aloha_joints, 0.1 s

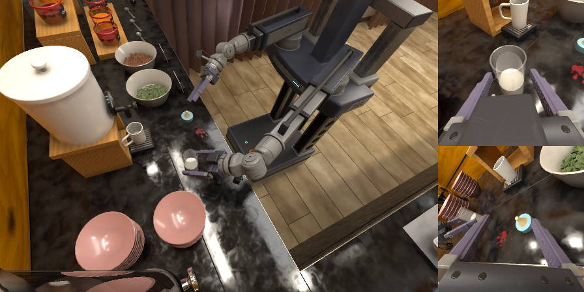R joints -13 16 21 30 -30 -160, 665 29 84, 79 43 -44, -2 -70 -72, 80. L joints 24 122 113 55 -72 -78, 774 284 59, 59 -59 -55, -71 -71 0, 71. Torso joints 620. Camera 869 594 715, -28 -43 -86, -90 43 8
[0.412, 0.122, 0.113, 0.959, -1.259, -1.361, 0.89, -0.221, 0.016, 0.021, 0.515, -0.529, -2.799, 1.00, 0.620]

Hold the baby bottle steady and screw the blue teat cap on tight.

[0.406, 0.123, 0.114, 0.960, -1.254, -1.358, 0.39, -0.221, 0.016, 0.021, 0.515, -0.529, -2.799, 1.00, 0.620]
